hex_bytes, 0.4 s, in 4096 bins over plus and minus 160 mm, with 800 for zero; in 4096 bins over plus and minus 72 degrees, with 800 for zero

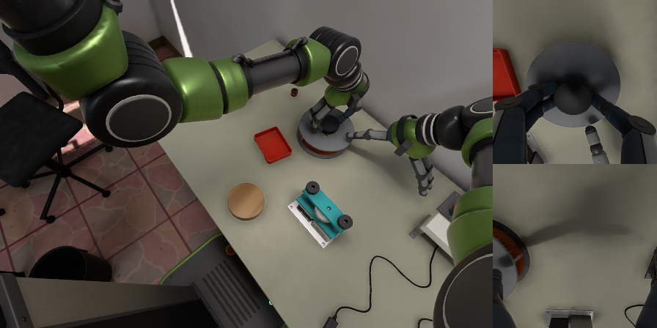R 332 534 274, 0 100 0, 71 0 -71, 126, tips 0 -103 127, 12 102 129, -12 101 129. L 217 521 391, 0 100 0, 97 0 25, 45, tips 0 30 144, 12 -32 147, -12 -33 146. Base. Camera 588, 0 89 46, 100 1 0

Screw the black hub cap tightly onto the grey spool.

8008008008008008000008008008008008008008008008008027FD7FC800800800C2B800800800800800800800800800800800800
